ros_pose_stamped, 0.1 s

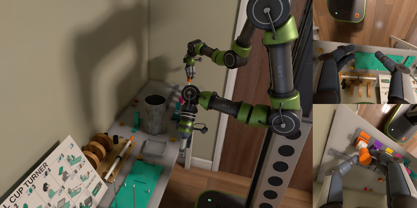R 428 -542 945, -7 11 -99, -57 81 13, 20, tips 0 -21 145, 12 17 146, -12 15 147. L 293 249 993, 0 0 -100, 0 100 0, 47, tips 0 33 145, 12 -31 147, -12 -31 147. Base. Camera 157 1104 1751, 25 -81 -53, -95 -30 2
right_pose: {position: {x: 0.4285, y: -0.5416, z: 0.9448}, orientation: {x: 0.301, y: -0.951, z: -0.061, w: 0.017}}
right_gripper: {position: 0.0200}
right_thumb: {thumb_x: 0.0000, thumb_y: -0.0208, thumb_z: 0.1449}
right_index: {index_x: 0.0115, index_y: 0.0172, index_z: 0.1465}
right_middle: {middle_x: -0.0115, middle_y: 0.0154, middle_z: 0.1467}
left_pose: {position: {x: 0.2929, y: 0.2494, z: 0.9929}, orientation: {x: -0.002, y: 1.000, z: 0.001, w: 0.001}}
left_gripper: {position: 0.0473}
left_thumb: {thumb_x: 0.0000, thumb_y: 0.0329, thumb_z: 0.1453}
left_index: {index_x: 0.0115, index_y: -0.0315, index_z: 0.1466}
left_middle: {middle_x: -0.0115, middle_y: -0.0315, middle_z: 0.1466}
base: {forward: 0.0000, left: 0.0000, turn_left: 0.000}

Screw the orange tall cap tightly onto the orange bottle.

right_pose: {position: {x: 0.4279, y: -0.5434, z: 0.9398}, orientation: {x: 0.301, y: -0.952, z: -0.058, w: 0.017}}
right_gripper: {position: 0.0053}
right_thumb: {thumb_x: 0.0000, thumb_y: -0.0091, thumb_z: 0.1410}
right_index: {index_x: 0.0115, index_y: 0.0085, index_z: 0.1437}
right_middle: {middle_x: -0.0115, middle_y: 0.0058, middle_z: 0.1430}
left_pose: {position: {x: 0.2929, y: 0.2498, z: 0.9928}, orientation: {x: -0.002, y: 1.000, z: 0.001, w: 0.001}}
left_gripper: {position: 0.0474}
left_thumb: {thumb_x: 0.0000, thumb_y: 0.0331, thumb_z: 0.1454}
left_index: {index_x: 0.0115, index_y: -0.0321, index_z: 0.1462}
left_middle: {middle_x: -0.0115, middle_y: -0.0321, middle_z: 0.1462}
